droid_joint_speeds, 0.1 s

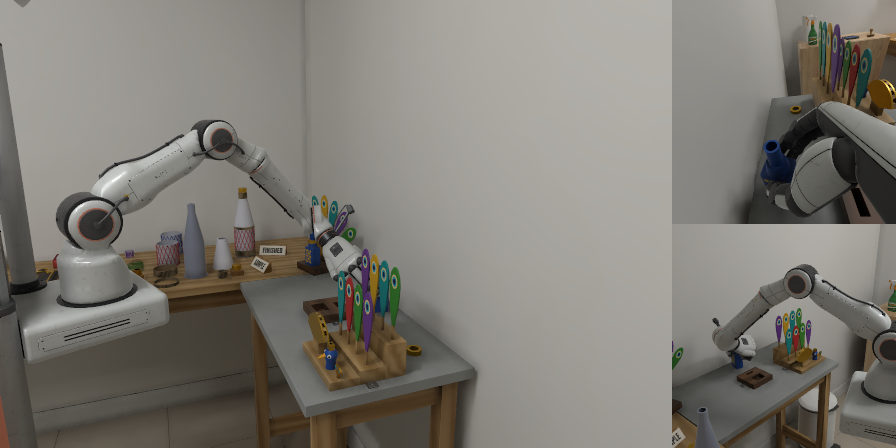R joints 2 55 79 134 -71 22, 766 -243 82, 54 -40 -75, -59 -80 0, 39, tips 21 36 177, 33 96 178, 8 97 178, -14 57 94, -30 55 85. Torso joints 542. Base. Camera -216 -1137 578, 66 72 -23, 74 -67 0

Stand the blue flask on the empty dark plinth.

[0.00, 0.00, 0.00, 0.00, 0.00, 0.00, 0.76, 0.000, 0.000, 0.000, 0.005, 0.009, 0.000, 0.005, 0.010, 0.001, 0.000, 0.000, 0.000, 0.000, 0.000, 0.000, 0.000, 0.000, 0.000, 0.00]
